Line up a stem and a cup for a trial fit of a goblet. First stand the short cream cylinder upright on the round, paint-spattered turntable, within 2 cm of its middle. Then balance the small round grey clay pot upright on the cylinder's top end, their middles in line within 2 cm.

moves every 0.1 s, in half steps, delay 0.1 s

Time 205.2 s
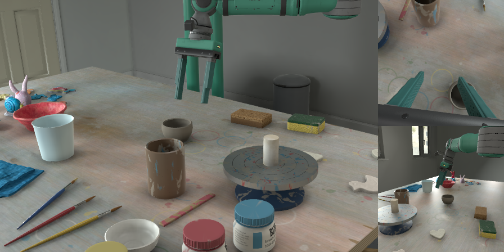C520 R497605591482595473416499555075e606539608

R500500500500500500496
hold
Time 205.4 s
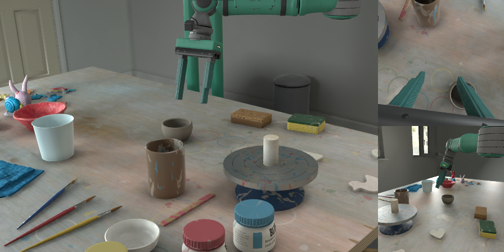C520 R497605591482595473416499555071e606539608

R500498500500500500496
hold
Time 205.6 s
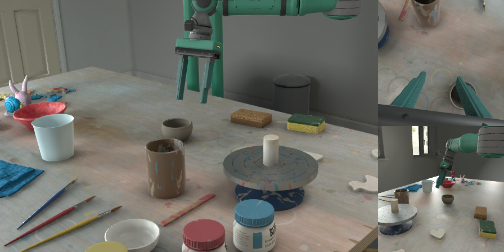C520 R497605591482595473416499555067e606539608

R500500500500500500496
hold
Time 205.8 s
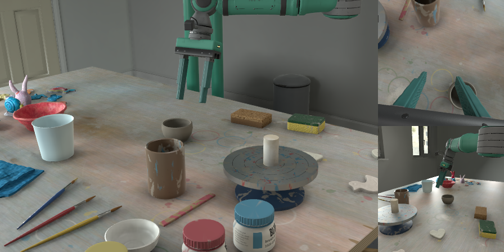C520 R497604591482595473416499555063e606539608

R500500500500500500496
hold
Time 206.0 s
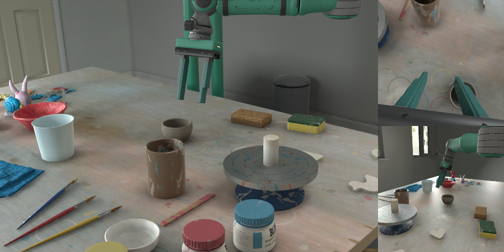C520 R497605591482595473416499555059e606539608

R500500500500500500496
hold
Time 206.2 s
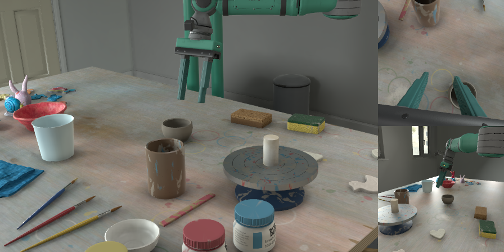C520 R497605591482595473416499555055e606539608

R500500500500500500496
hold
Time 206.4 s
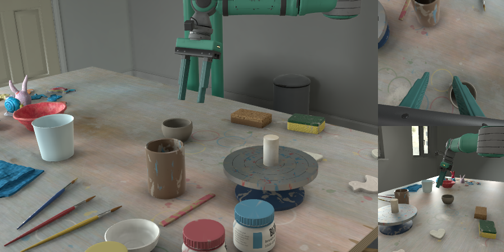C520 R497605591482595473416499555051e606539608

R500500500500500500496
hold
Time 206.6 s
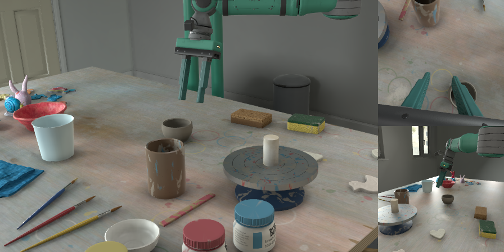C520 R497605591482595473416499555047e606539608

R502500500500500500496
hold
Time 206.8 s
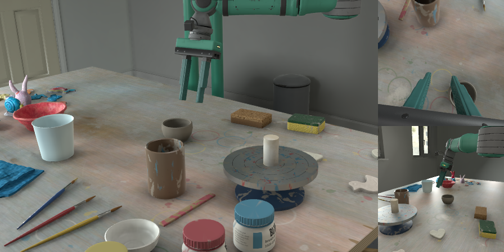C520 R497605591482595473416499555043e606539608

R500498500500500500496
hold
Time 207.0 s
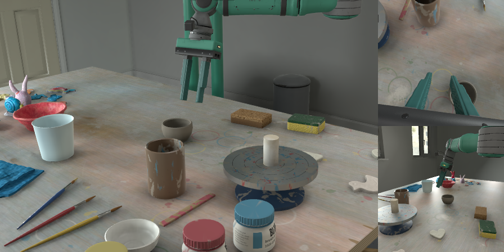C520 R497605591482595473416499555039e607539608

R498500502500500500540
R497504512500502500540
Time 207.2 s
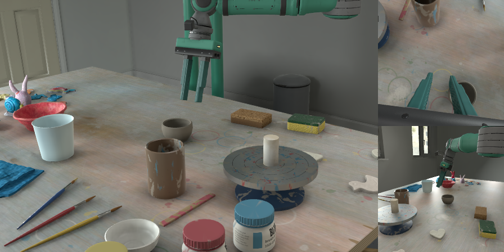C520 R497604591482595473416499555039e606539608

R492506523500504500540
R487512537500506500524
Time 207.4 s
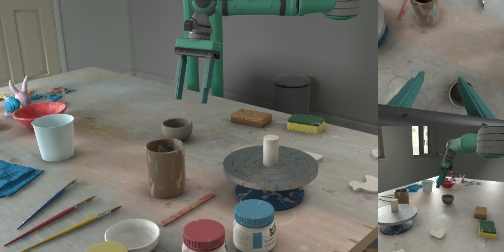C520 R496605592482595474417499556079e606539607

R482522549500508500538
R481534561500510500500
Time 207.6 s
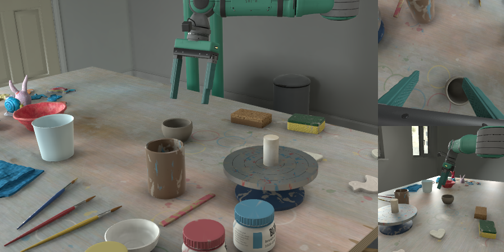C520 R494607597481595474418500558114e605539607

R478542566500512500510
R479552564500512500500
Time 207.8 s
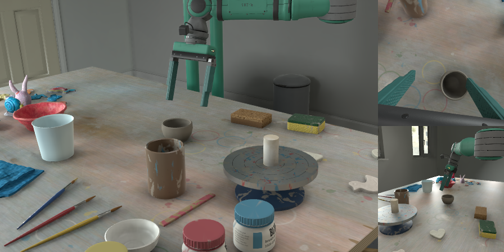C520 R492611603480595474421500561128e603541607

R479556554500512500500
R483554539500510500500
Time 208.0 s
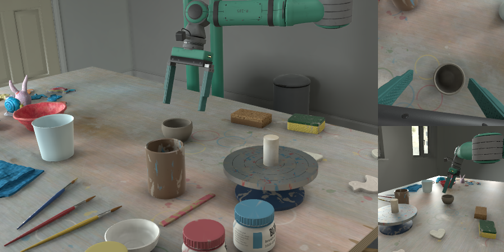C520 R490616610479595475423500564128e600544606

R484546523500508500500
R489536509
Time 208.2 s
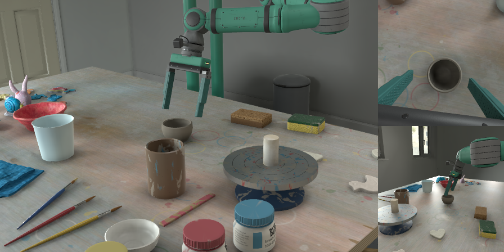C520 R488622614478595476426500567128e598548606

R496524500500502500500
R498510500
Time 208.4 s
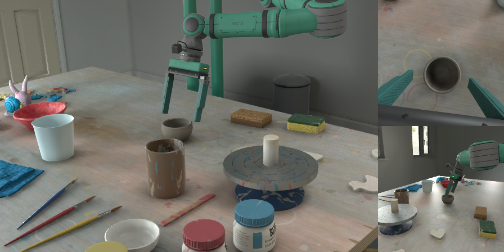C520 R487625614478595476426500568128e596551606

hold
R500500500
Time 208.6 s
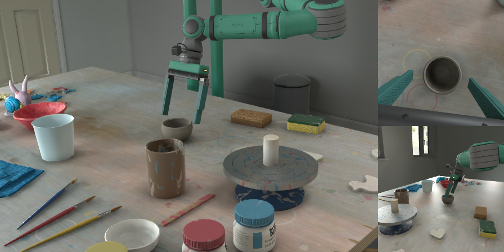C520 R487626614478595476427500568128e596552606

hold
R498504498
R494514498
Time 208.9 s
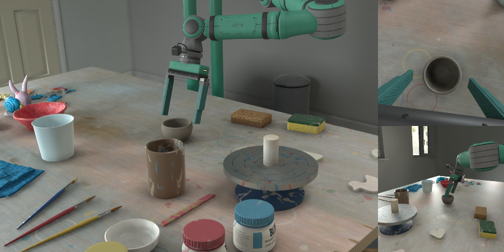C520 R487626614478595476427500568128e596552606

R488530495
R487546491
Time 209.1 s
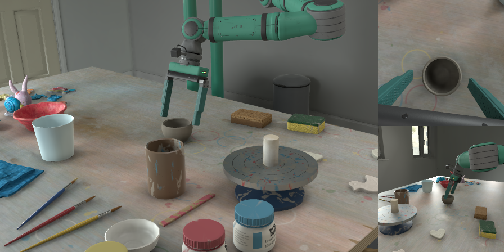C520 R486628614478595476427500568128e596553606

R485552487500500500493
R489544489
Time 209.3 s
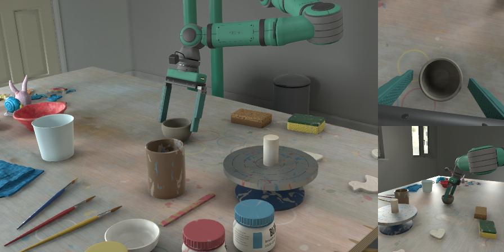C520 R485634613478595476427500568127e594555606

R493528491
R498514496
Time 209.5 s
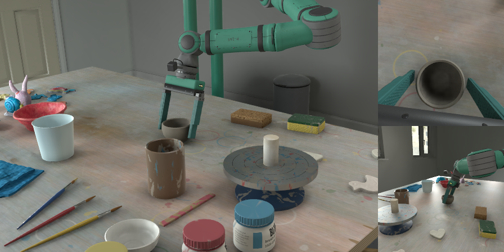C520 R484638612478595476427500568121e593558607

hold
hold
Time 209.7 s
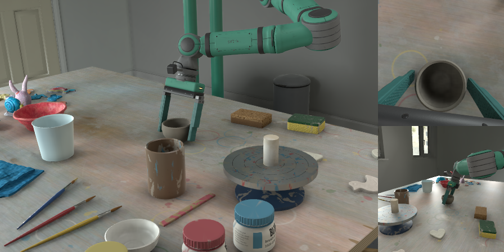C520 R483639611478595476427500568121e593560607

R500498500500500500482
hold
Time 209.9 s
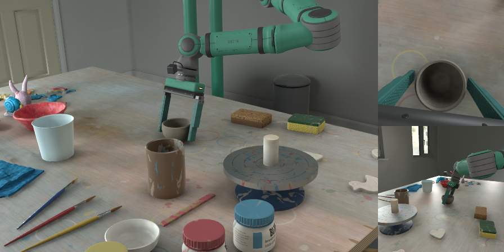C520 R483639611478595476427500568119e593560607

hold
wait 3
R500500500500500500496
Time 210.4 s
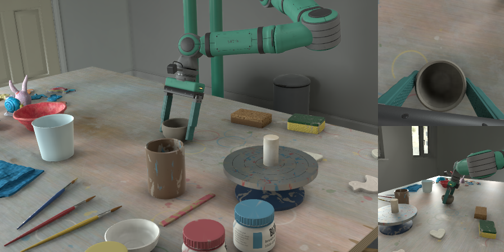C520 R483639611478595476427500568103e593559607

hold
R500500500500500500496
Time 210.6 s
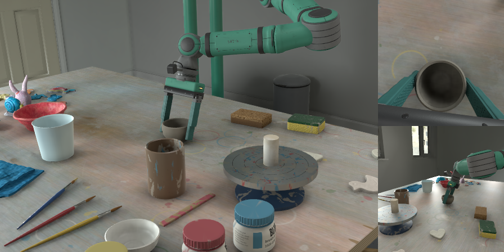C520 R483639611478595476427500568099e593559607

R500500500500500500496
hold
R500500500500500500496
R500496500
R502486500
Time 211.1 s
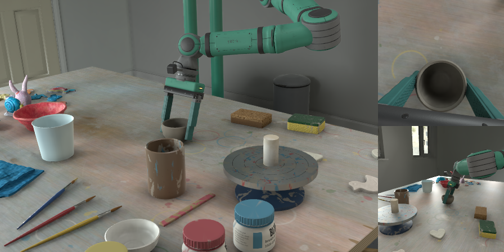C520 R483639611478595476427500568098e593559607

R502470498
R504454494500498500500
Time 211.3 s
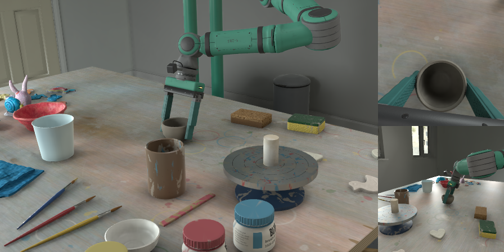C520 R483638611478595476427500568098e593559607

R507440487500496500500
R514424475500492500500
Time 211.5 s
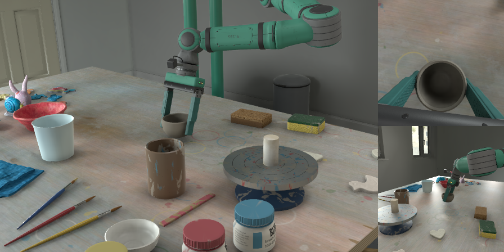C520 R484634611478595476426500568098e593556606

R525416462500490500500
R534416449500486500500
